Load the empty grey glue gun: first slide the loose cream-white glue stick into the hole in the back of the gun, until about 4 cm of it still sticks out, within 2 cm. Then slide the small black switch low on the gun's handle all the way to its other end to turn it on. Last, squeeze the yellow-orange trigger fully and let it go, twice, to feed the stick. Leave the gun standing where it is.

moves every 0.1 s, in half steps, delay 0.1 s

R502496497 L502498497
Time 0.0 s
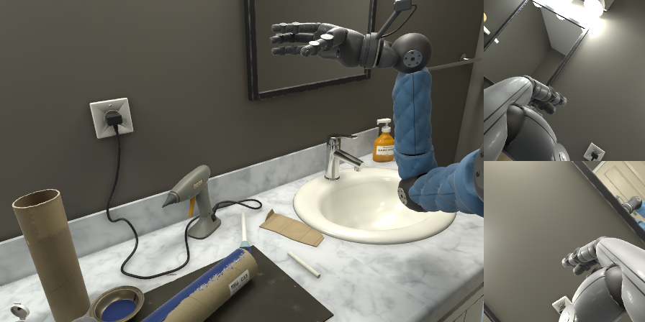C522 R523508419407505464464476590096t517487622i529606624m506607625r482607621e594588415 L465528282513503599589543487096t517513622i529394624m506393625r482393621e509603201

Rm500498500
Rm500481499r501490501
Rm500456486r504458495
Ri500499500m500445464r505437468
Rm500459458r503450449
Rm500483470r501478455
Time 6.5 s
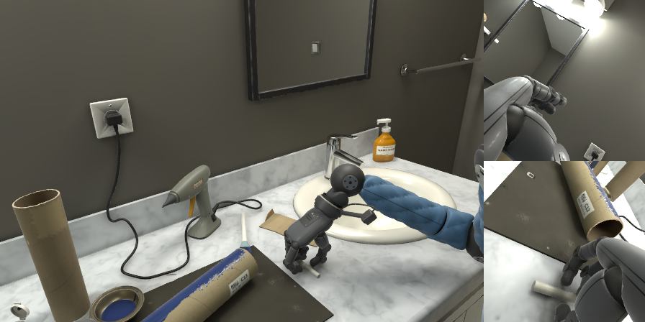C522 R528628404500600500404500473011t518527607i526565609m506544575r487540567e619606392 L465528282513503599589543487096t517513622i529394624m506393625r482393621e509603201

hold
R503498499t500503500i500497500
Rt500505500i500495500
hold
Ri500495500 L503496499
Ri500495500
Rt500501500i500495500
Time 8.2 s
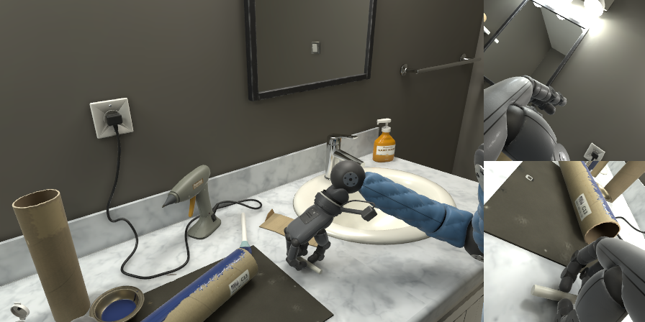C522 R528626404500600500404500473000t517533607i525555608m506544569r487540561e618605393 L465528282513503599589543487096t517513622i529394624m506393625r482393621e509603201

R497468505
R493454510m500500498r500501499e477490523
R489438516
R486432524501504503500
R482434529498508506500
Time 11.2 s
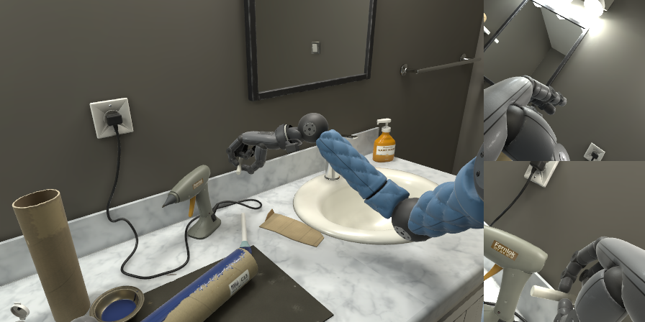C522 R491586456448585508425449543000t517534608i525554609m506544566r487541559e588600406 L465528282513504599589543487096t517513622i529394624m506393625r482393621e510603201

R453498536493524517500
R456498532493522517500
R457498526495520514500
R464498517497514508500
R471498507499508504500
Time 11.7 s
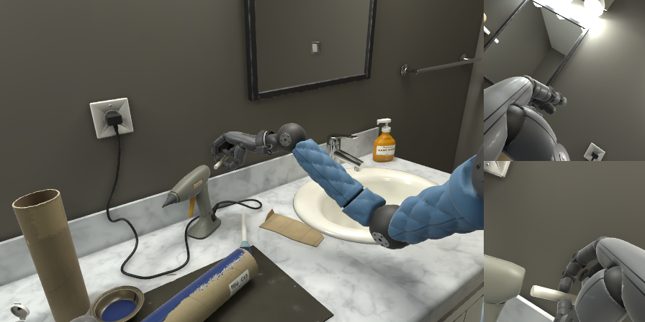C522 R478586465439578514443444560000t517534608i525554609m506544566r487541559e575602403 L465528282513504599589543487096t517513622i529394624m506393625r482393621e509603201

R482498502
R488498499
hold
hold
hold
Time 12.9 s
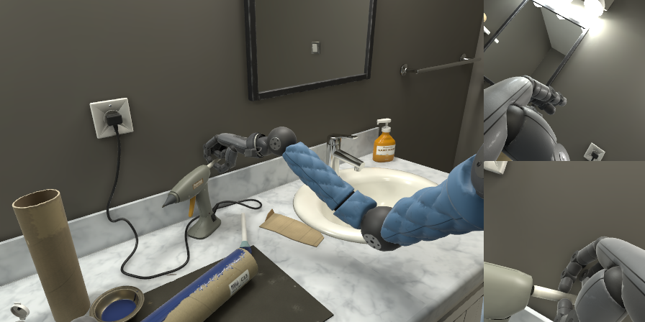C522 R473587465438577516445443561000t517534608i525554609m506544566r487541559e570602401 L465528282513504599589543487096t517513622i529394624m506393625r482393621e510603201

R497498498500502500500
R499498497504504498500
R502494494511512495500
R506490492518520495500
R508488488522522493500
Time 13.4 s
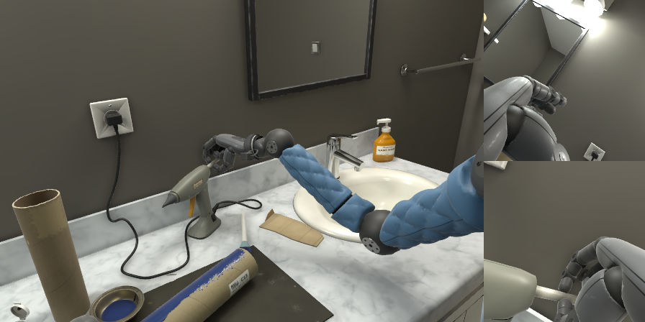C522 R473587465441577524448441561000t517534608i525554609m506544566r487541559e568603400 L465528282513504599589543487096t517513622i529394624m506393625r482393621e510603201

R509488487520522492500t502504498r500501499
R507488490513516495500
R504492491507508497500
R502494494504504498500
R500496493
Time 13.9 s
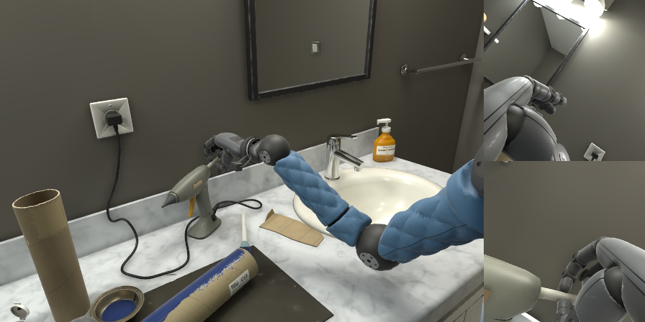C522 R475585463450576542453436561000t517534607i525555609m506544566r487542558e565607393 L465528282513504599589543487096t517513622i529394624m506393625r482393621e510603201

hold
hold
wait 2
R501498498
R499500497
hold
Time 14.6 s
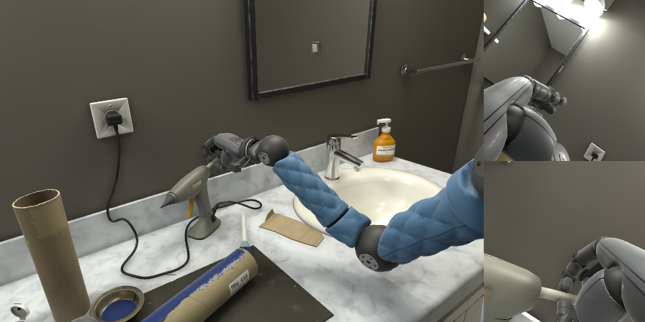C522 R474585463450576542453436561000t517534607i525555609m506544566r487542558e564608393 L465528282513504599589543487096t517513622i529394624m506393625r482393621e510603201

R501498496
R501496496
hold
R503496499
R505498503
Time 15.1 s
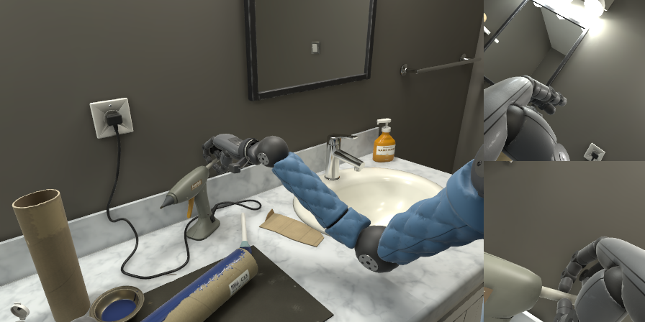C522 R474586462450576542453436561000t517534607i525555609m506544566r487542558e564608392 L465528282513504599589543487096t517513622i529394624m506393625r482393621e510603201

R505498506
R505496506
hold
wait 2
R501496496
R501496496499500497500
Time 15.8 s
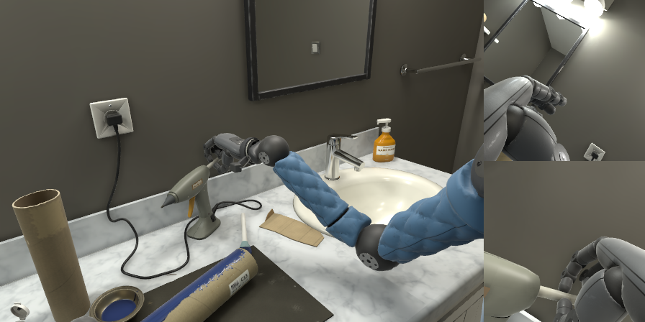C522 R475586464450576542453436561000t518534607i525555609m506544566r487542558e565607393 L465528282513504599589543487096t517513622i529394624m506393625r482393621e510603201

R499496494496500495500
R501496496496502492500
R500496493496502492500
R499496494496500492500
R499496494497500493500
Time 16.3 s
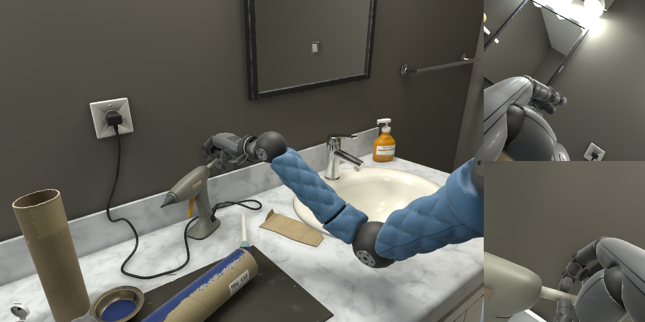C522 R474586463455579541451440563000t518534607i525555609m506544566r487542558e563606394 L465528282513504599589543487096t517513622i529394624m506393625r482393621e510603201

R501496496498500496500
hold
hold
Rt501503499
Rt500501500i500499500
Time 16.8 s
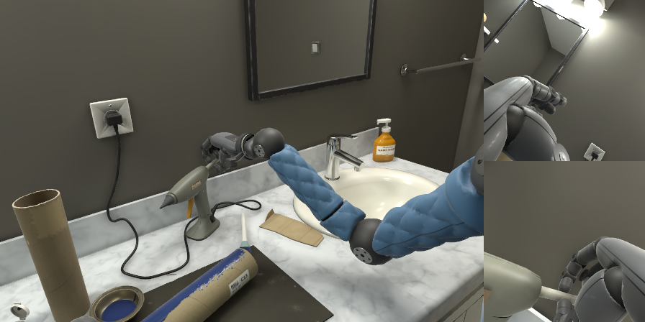C522 R474586462457582539449443564000t518534607i525554609m506544566r487542558e562605395 L465528282513504599589543487096t517513622i529394624m506393625r482393621e510603201

Rt500499500i500501500
R501500498t500499500
R501502498i500501500
Ri500501500
hold
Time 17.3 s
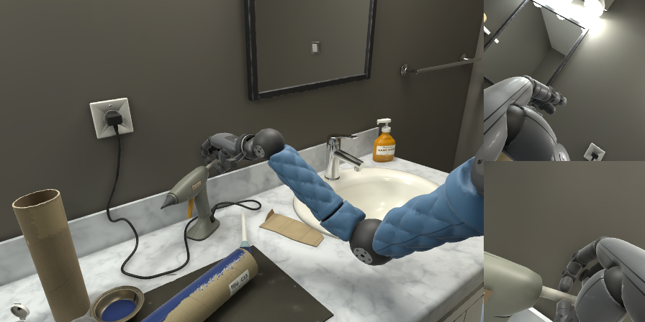C522 R474586462457582539449443564001t517532608i525556609m506544566r487542558e562605394 L465528282513504599589543487096t517513622i529394624m506393625r482393621e510603201

hold
Ri500502500m500500502r500499502
Rt500502500m500499505r500499505
Rm500500506r500498506
Rm500500506r500499505
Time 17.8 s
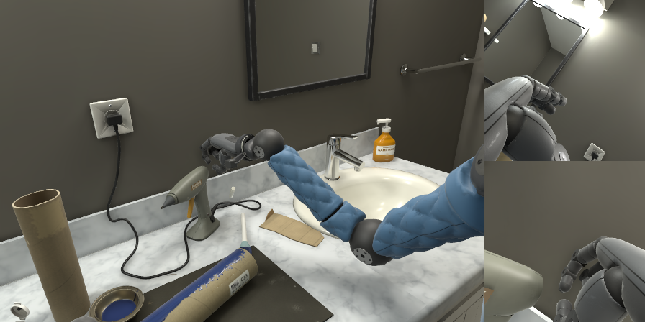C522 R474586462457582539449443564002t517533608i525558609m506544568r487541560e562605394 L465528282513504599589543487096t517513622i529394624m506393625r482393621e510603201

Rm500500504r500499504
hold
Rm500500501
Rm500500501
hold
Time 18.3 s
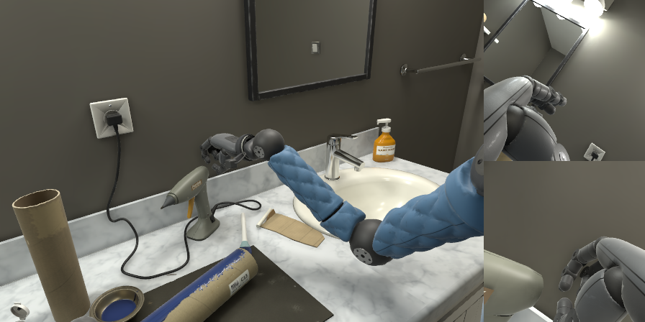C522 R474586462457582539449443564000t517534608i525558609m506544574r487540566e562605394 L465528282513504599589543487096t517513622i529394624m506393625r482393621e510603201

hold
hold
hold
hold
hold
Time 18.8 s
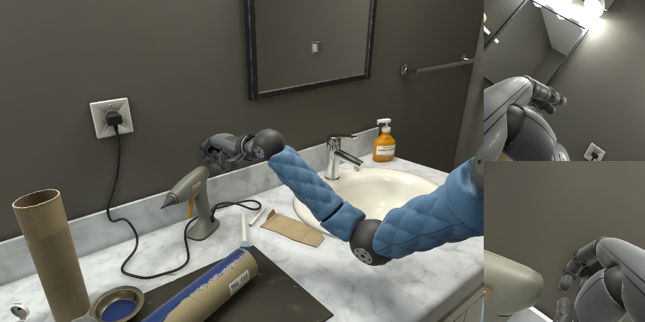C522 R474586462457582539449443564000t517534608i525558609m506544575r487540566e562605394 L465528282513504599589543487096t517513622i529394624m506393625r482393621e510603201

hold
hold
hold
hold
Re511494515
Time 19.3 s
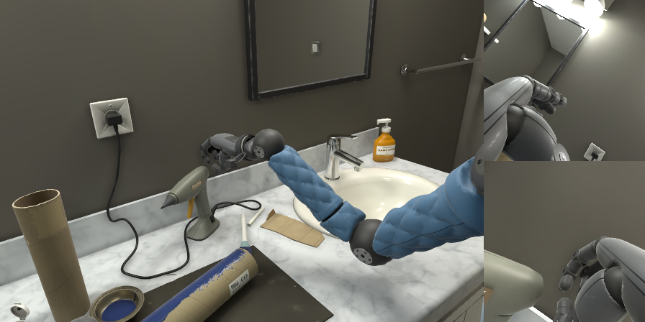C522 R474586462457582539449443564000t517534608i525558609m506544575r487540566e562605394 L465528282513504599589543487096t517513622i529394624m506393625r482393621e510603201

Re533482537
Re545472551
Re546464554
Re542460551
Re537454548
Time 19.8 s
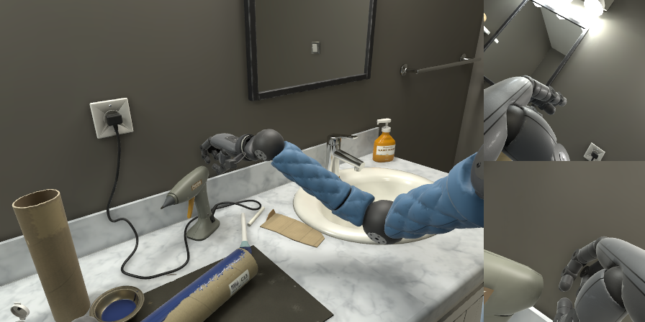C522 R474586462457582539449443564000t517534608i525558609m506544575r487540566e571600404 L465528282513504599589543487096t517513622i529394624m506393625r482393621e509603201

Re534450546
Re529446542
Re527444538
Re522440535
Re517440531
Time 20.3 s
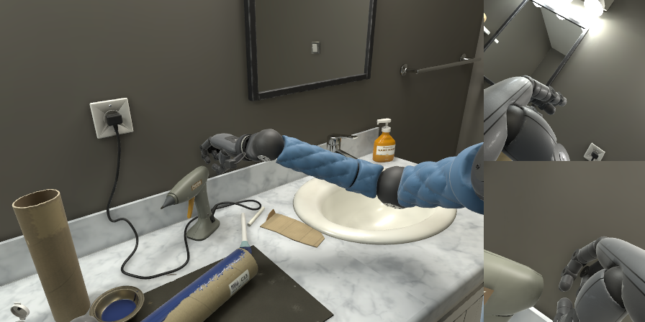C522 R474587462457582539449443564000t517534608i525558609m506544575r487540566e581586416 L465528282513504599589543487096t517513622i529394624m506393625r482393621e509603201

Re512442528
Re508446523
Re505450518
Re500452514
Re498460510
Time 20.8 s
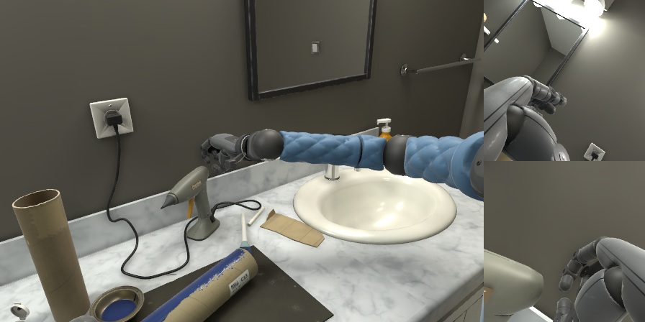C522 R474587462457582539449443564000t517534608i525558609m506544575r487540566e586570423 L465528282513504599589543487096t517513622i529394624m506393625r482393621e509603201

Re497468508
hold
R502496497
hold
hold
R504496498498500499500i500501500 L502498497
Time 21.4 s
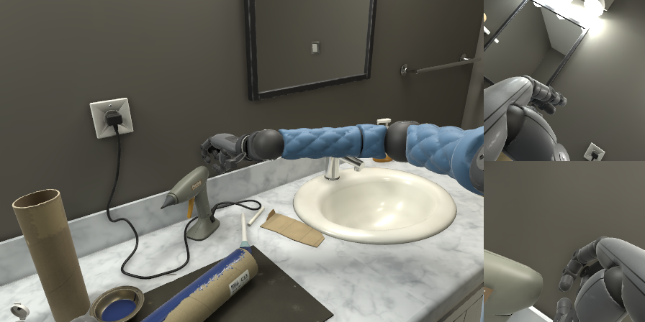C522 R474587462457582539449443564000t517534608i525558609m506544575r487540566e586563425 L465528282513504599589543487096t517513622i529394624m506393625r482393621e509603201

R512496496496500495500t500494500i501506500
R528494495494500491500
R547494491487498484500
R563498490480496479500i500502500
R570512490478496475500
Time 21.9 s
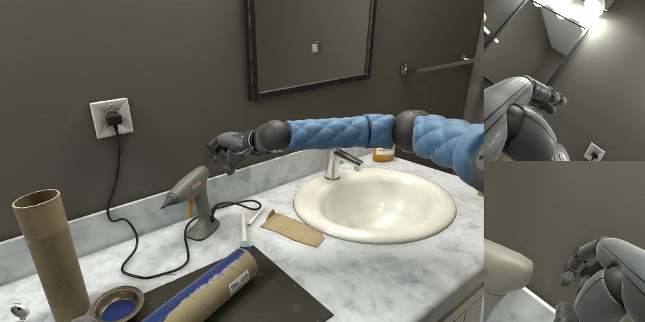C522 R482587461465588532443453568009t517529608i526564609m506544575r487540566e591557426 L465528282513504599589543487096t517513622i529394624m506393625r482393621e509603201

R571530489478496472500
R570544487478496472500
R570548487477496474500
R568550486477496474500
R560546488478498475500
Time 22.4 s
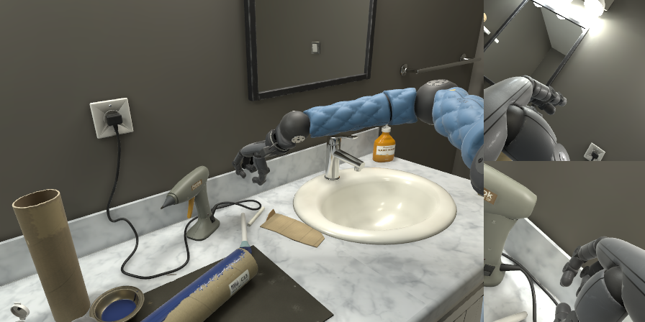C522 R501598458488599511432484572009t517528608i526565609m506544575r487540566e601542426 L465528282513504599589543487096t517513622i529394624m506393625r482393621e509603201

R546534490484498481500
R530520492491498489500
R516508494
R507500497499500497500
R501496498
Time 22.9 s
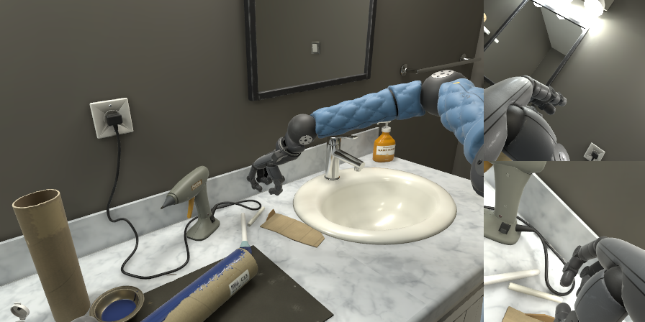C522 R511606456500600500430500572009t517528608i526565609m506544575r487540566e603537425 L465528282513504599589543487096t517513622i529394624m506393625r482393621e509603201

hold
R499498497t500499500
R493512500
R483530503500498500500
R474550506
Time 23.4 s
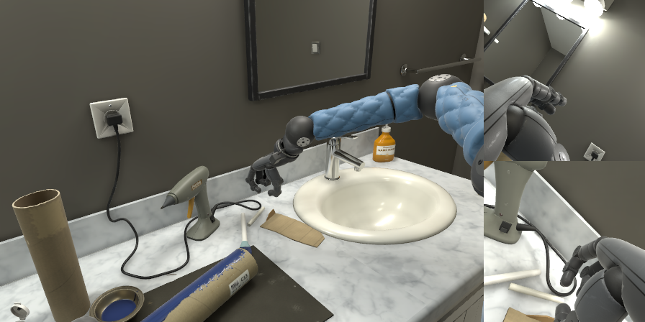C522 R509608456500600500430500572010t517528608i526565609m506544575r487540566e602539426 L465528282513504599589543487096t517513622i529394624m506393625r482393621e509603201

R468562507500498500500
R473560503500498500500
R484548501502498501500
R496538499
R501532498
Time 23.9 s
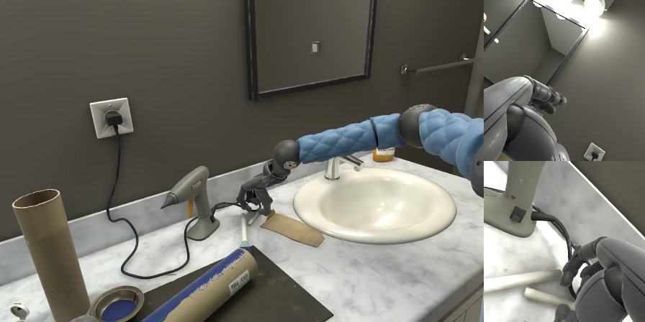C522 R502624458500600500429500570010t517527608i526565609m506544575r487540566e595555426 L465528282513504599589543487096t517513622i529394624m506393625r482393621e509603201

R504526498
R504520498
hold
hold
hold
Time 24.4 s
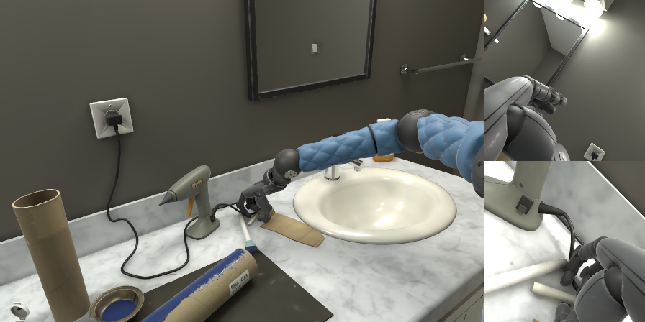C522 R502628458499600501429499570010t517527608i526565609m506544575r487540566e594558426 L465528282513503599589543487096t517513622i529394624m506393625r482393621e509603201

R505506496
R505504496
R504500498
R504498498t500503500i500497500
Rt500505500i500495500
hold
Ri500495500
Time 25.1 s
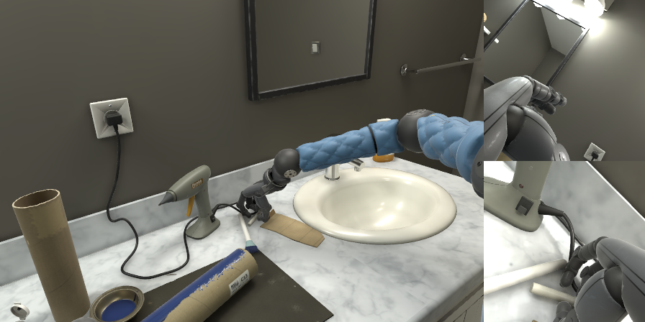C522 R502628458499600501429499570006t517531608i525563609m506544575r487540566e594557426 L465528282513503599589543487096t517513622i529394624m506393625r482393621e509603201

Ri500495500
R505500496t500501500i500494500
Rt500502500i500494499
Rt500503500i500494499
Rt500504500i500494500
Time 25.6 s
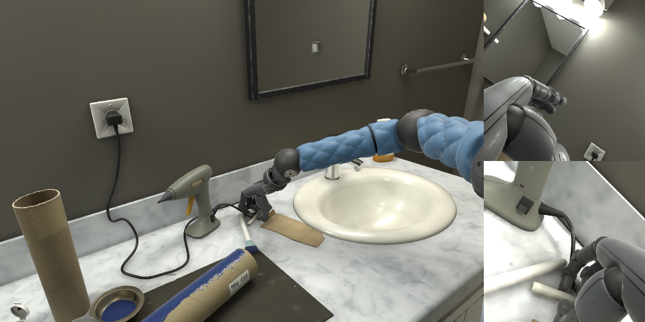C522 R502628458500600500429500570000t517533608i525556609m506544575r487540566e594557426 L465528282513504599589543487096t517513622i529394624m506393625r482393621e509603201

Rt500501499i500498499
Rt501504498i500496498m500500497r500501498
Rt501505498i500495497r500500497
Rm500500497r500500497
R504492498m500500497r500500497
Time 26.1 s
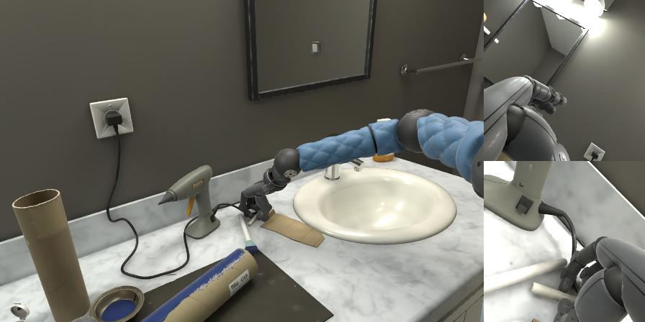C522 R502628458500600500429500570000t517534608i525555609m506544572r487540564e594557426 L465528282513504599589543487096t517513622i529394624m506393625r482393621e509603201

R504484498m500500497r500500497
R501478498m500500497r500500497
R501476498
R501472496m500500497r500501498
R499462494
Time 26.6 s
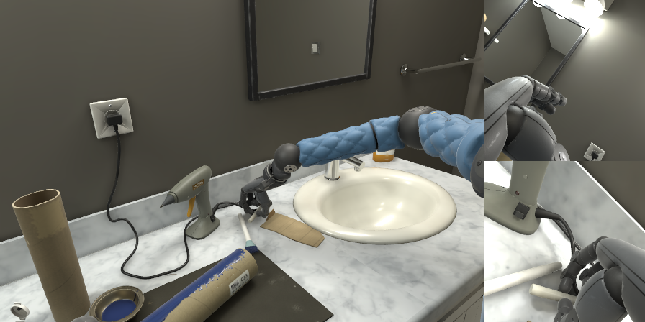C522 R502624458500600500429500570000t517534608i525555609m506544568r487540560e595556426 L465528282513504599589543487096t517513622i529394624m506393625r482393621e509603201

R497444493
R498428492m500501499r500501499
R497424486503498507500
R493428478504496515500
R489438473508496523500
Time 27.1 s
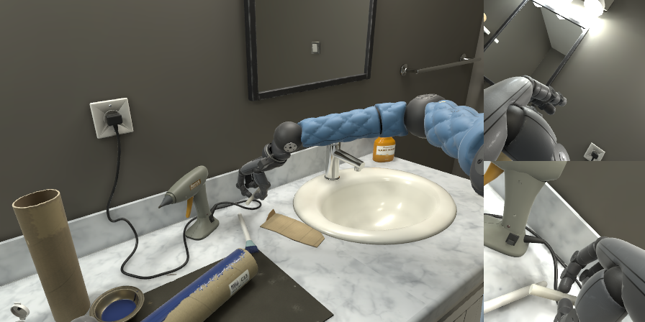C522 R501608456497600501428497569000t517534608i525555609m506545566r487542558e597549426 L465528282513504599589543487096t517513622i529394624m506393625r482393621e509603201

R487448469511494530500
R488454465512492532500
R488454465510492534500e522472493
R487456466509494533500
R487460469508494530500
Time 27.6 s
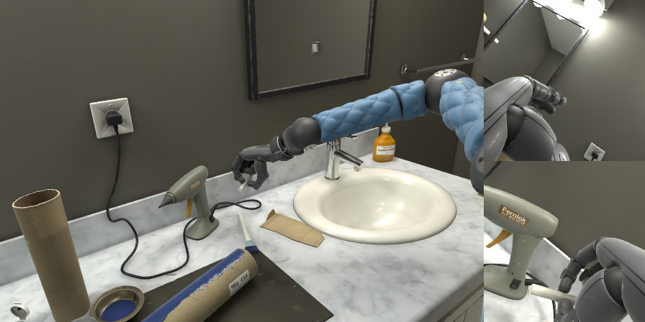C522 R496594448468594510429469563000t517534608i525555609m506545565r487542558e604537425 L465528282513504599589543487096t517513622i529394624m506393625r482393621e509603201

R493470475508496523500
R495480482504496515500
R498490492503498507500
hold
hold
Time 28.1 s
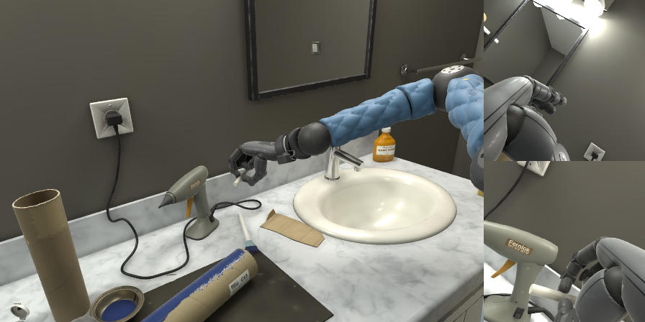C522 R493589443454588514433455559000t517534608i525555609m506545565r487542558e607535424 L465528282513504599589543487096t517513622i529394624m506393625r482393621e509603201

hold
R495496507501500503500
R487494518501502506500
R476494535502502508500
R467494548501502513500
R461492556503502514500
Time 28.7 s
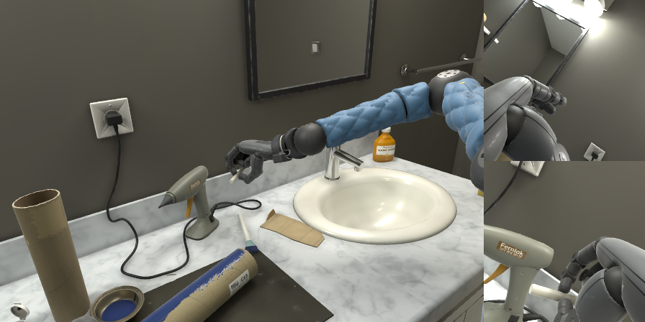C522 R490588448451586515435453560000t517534608i525555609m506545565r487542558e605538425 L465528282513504599589543487096t517513622i529394624m506393625r482393621e509603201

R460492558504504515500
R459492552503504514500
R462494544502502511500
R468494529502502508500
R473494515503502507500
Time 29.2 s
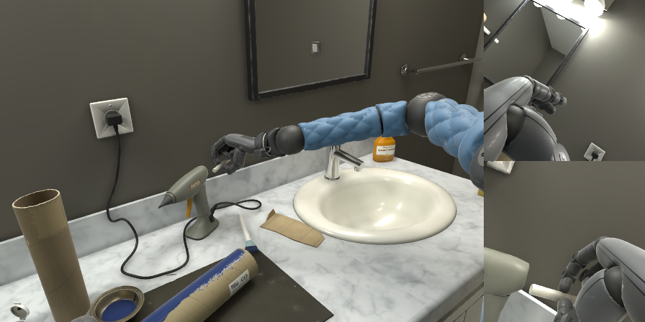C522 R478587463441579517443444560000t517534608i525554609m506545565r487542558e597550427 L465528282513504599589543487096t517513622i529394624m506393625r482393621e509603201

R479496505
R488498499
R497496498
hold
R502496497
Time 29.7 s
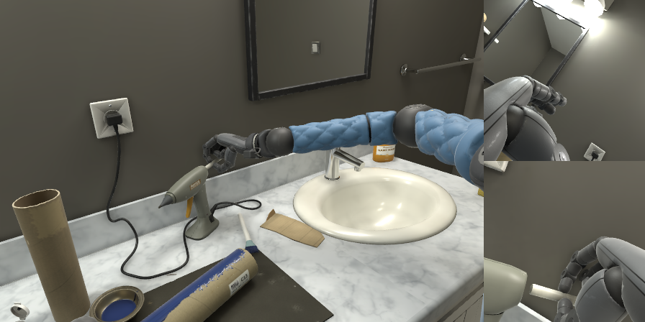C522 R473587466439577518445442560000t517534608i525554609m506545565r487542558e592554427 L465528282513504599589543487096t517513622i529394624m506393625r482393621e509603201

hold
hold
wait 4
R504496491
R504494488
R502494490
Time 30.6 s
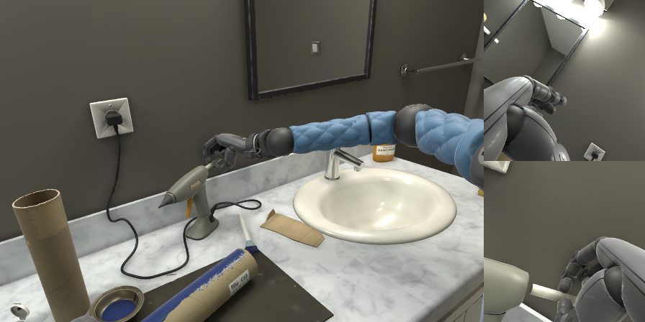C522 R473587465439577518445442560000t517534608i525554609m506545565r487542558e592554427 L465528282513504599589543487096t517513622i529394624m506393625r482393621e509603201

R500496493
R499498494
R498500496
R498498499501502498500
R499496497504504498500
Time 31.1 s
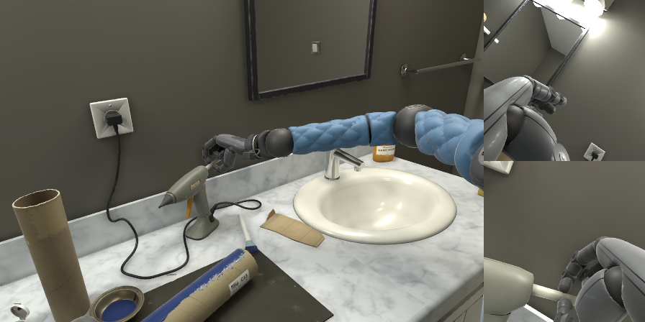C522 R473587464439577519445442560000t517534608i525554609m506545565r487542558e592555427 L465528282513504599589543487096t517513622i529394624m506393625r482393621e509603201

R503494492511512495500
R505492489516518494500
R506488487520520492500
R508488488520520492500
R507490490513514495500
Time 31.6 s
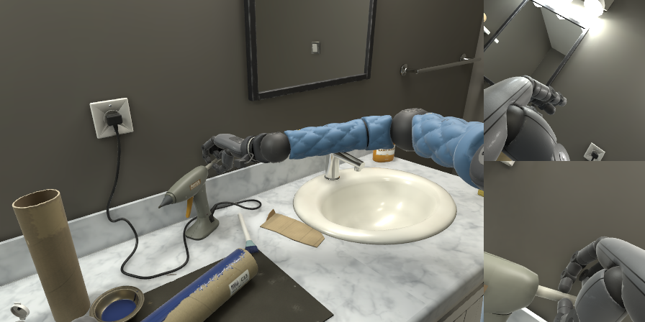C522 R473586463448577537450437560000t517534608i525554609m506545565r487542558e590556426 L465528282513504599589543487096t517513622i529394624m506393625r482393621e509603201

R503492492507506497500
R500494493503502499500
R500496493
R500498493
R501498496
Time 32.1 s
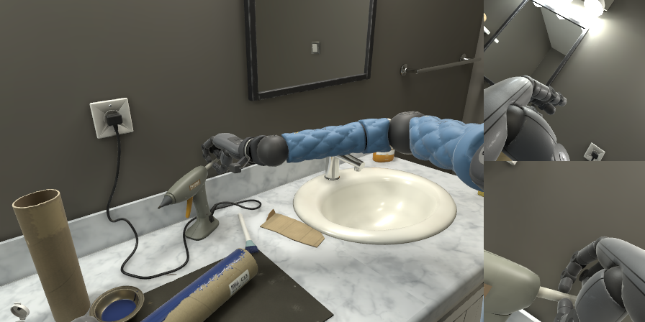C522 R474585462451576543451436559000t517534608i525555609m506545565r487542558e588558426 L465528282513504599589543487096t517513622i529394624m506393625r482393621e509603201

hold
hold
R502496497499500497500
R502494494498500496500
R501494496496502495500
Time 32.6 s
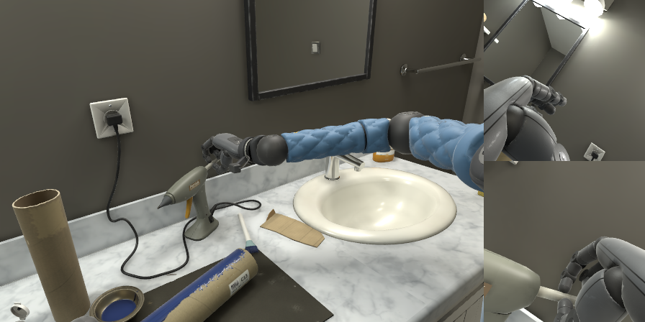C522 R474585462452577542451437559000t517534608i525554609m506545565r487542558e588558426 L465528282513504599589543487096t517513622i529394624m506393625r482393621e509603201

R499494497497502493500
R497496498497500493500
R498498496496500495500
R501500496496502495500
R502500497497502493500
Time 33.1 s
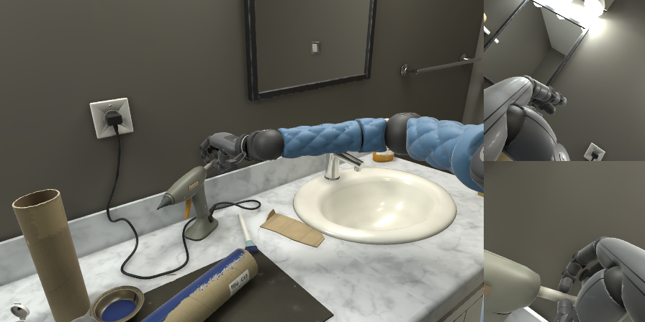C522 R473586461457581540448442562000t517534608i525554609m506545565r487542558e586558426 L465528282513504599589543487096t517513622i529394624m506393625r482393621e509603201

R503496495497500493500
R502494494496500495500
R501494496496502495500
R499494497497502493500
hold
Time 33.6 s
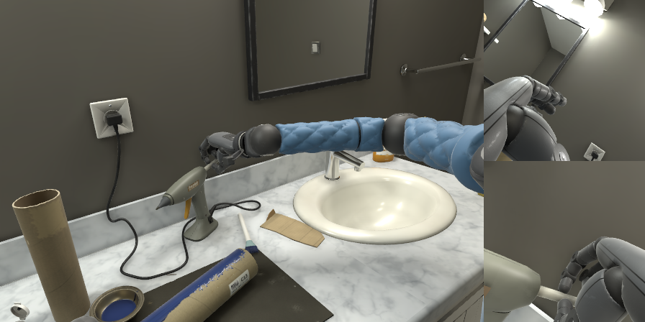C522 R473586461462585538445447565000t517534608i525554609m506545565r487542558e585559426 L465528282513504599589543487096t517513622i529394624m506393625r482393621e509603201

R501496496498500496500
hold
hold
hold
R503496499
hold
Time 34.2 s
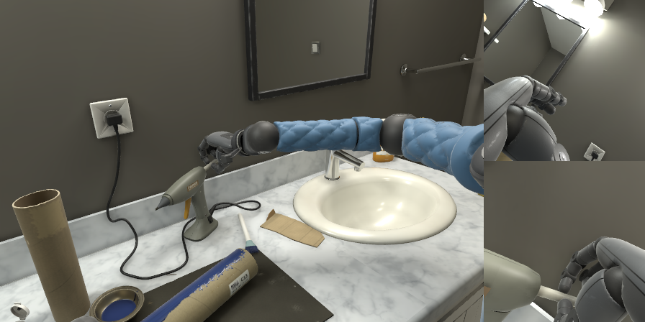C522 R473585461464586536444449565000t517534608i525554609m506545565r487542558e584559426 L465528282513504599589543487096t517513622i529394624m506393625r482393621e509603201

R504496501
R504494501
R504494501
hold
R503496499
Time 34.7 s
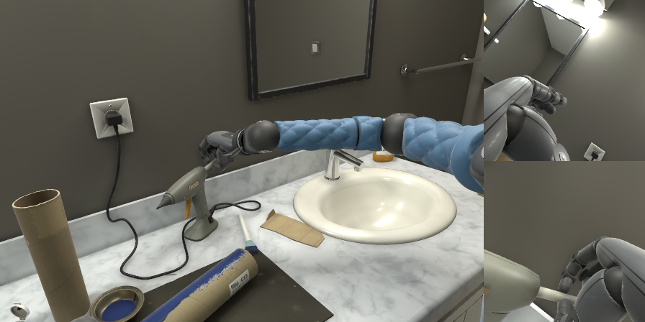C522 R474585461464586536444449565000t517534608i525554609m506545565r487542558e584558426 L465528282513504599589543487096t517513622i529394624m506393625r482393621e509603201

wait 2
Rt501504498i500497498
Rt500501499i500499499
Rt500499500i500501500
Rt500499500i500501500
Rt500498500i500502500
Rt500497500i500503500
Rt501494500i501507500m500500501r500500501
Rt500491500i501512500m500499505r500499505
Rm500499507r500499505
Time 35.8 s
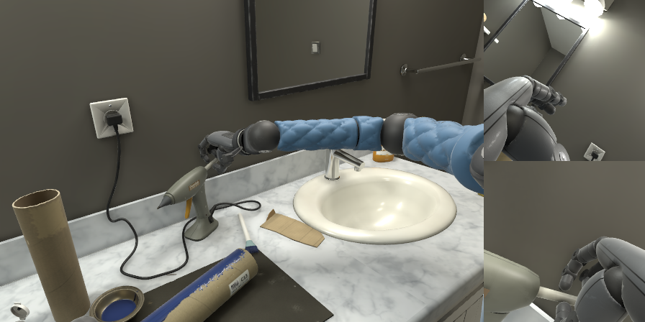C522 R474585462464586537444449565008t517528608i525561609m506545566r487542559e584558426 L465528282513504599589543487096t517513622i529394624m506393625r482393621e509603201

Rt500497500m500500506r500499505
Rm500500504r500499504
hold
R502494497m500500502r500500502
R503488495
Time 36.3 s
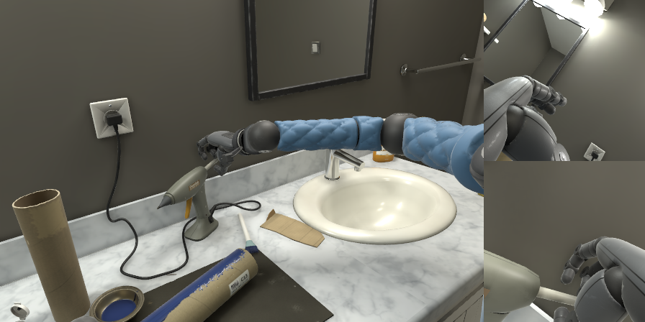C522 R474585462464586536444449565016t517524608i526569609m506544574r487540566e584558426 L465528282513504599589543487096t517513622i529394624m506393625r482393621e509603201

R508482491
R514472487499502502500
R516464484498502503500
R517466483495506507500
R516474484492512512500
